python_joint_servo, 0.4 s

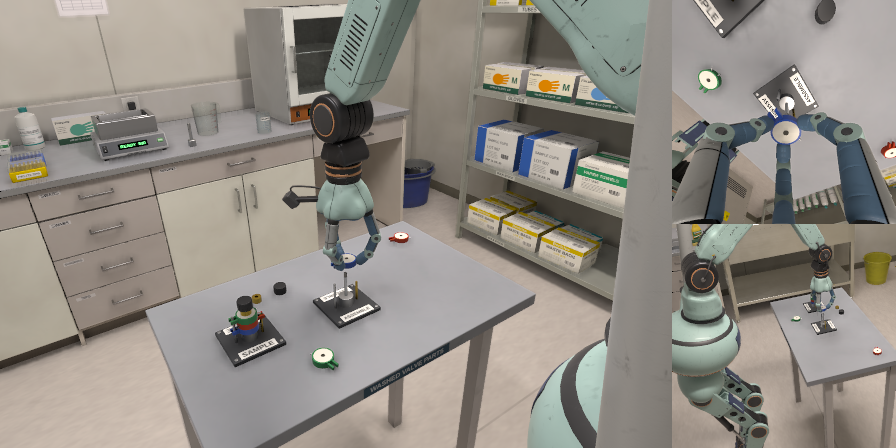R joints -10 35 109 -2 29 73, 441 82 111, -1 0 -100, 49 -87 -1, 30, tips 0 -21 146, 21 13 146, -20 11 146. Torso joints 272. Base. Camera -145 427 524, 78 -43 -45, -50 -86 -3
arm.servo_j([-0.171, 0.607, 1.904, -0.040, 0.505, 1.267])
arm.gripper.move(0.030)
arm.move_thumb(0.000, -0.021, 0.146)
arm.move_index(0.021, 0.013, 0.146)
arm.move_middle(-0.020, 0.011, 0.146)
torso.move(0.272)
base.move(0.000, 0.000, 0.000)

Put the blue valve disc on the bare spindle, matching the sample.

arm.servo_j([-0.171, 0.617, 1.904, -0.043, 0.494, 1.273])
arm.gripper.move(0.016)
arm.move_thumb(0.000, -0.011, 0.141)
arm.move_index(0.005, 0.003, 0.138)
arm.move_middle(-0.005, 0.005, 0.139)
